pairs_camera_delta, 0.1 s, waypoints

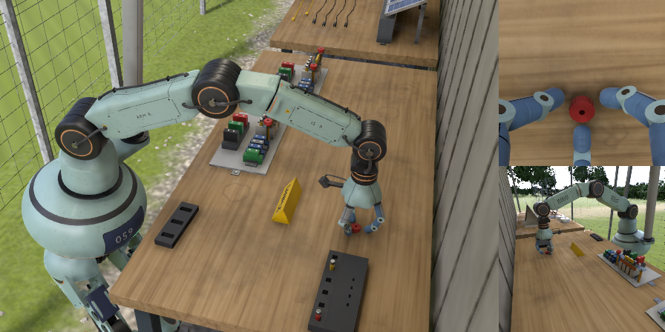R 264 148 1327, 1 80 60, 75 -40 52, 39, tips 0 -27 147, 24 14 147, -23 14 146. Base. Camera 935, 0 -80 -60

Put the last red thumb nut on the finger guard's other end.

position x=+0 y=+0 z=+0 rotation rx=-0.2 ry=+0.2 rz=-0.1 grip=-6 thumb thumb_x=+0 thumb_y=+6 thumb_z=+0 index index_x=-5 index_y=-3 index_z=+0 middle middle_x=+3 middle_y=-2 middle_z=+1 | base forward=-1 left=+0 turn_left=+0.0
